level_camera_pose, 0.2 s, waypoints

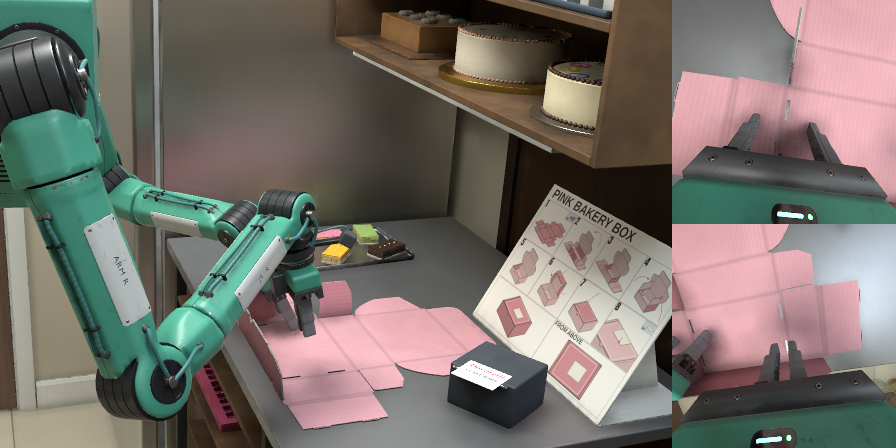R -12 696 1421, 19 98 8, 34 1 -94, 13. L -53 775 1628, 42 89 15, 34 0 -94, 69. Base. Camera 794, 2 34 94, 100 -5 0
R497674605519598508534501406013 L487694657542589515534500406069 B500500500

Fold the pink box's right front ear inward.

R488671595516598510535504406000 L487696657544588516534500406069
